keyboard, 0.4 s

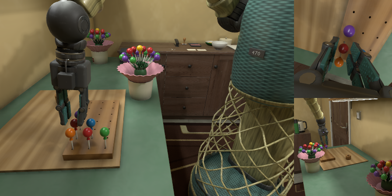R -190 274 418, -10 99 -5, 99 10 5, 29. Camera 380, 1 46 89, 100 -2 0

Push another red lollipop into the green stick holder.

> f10
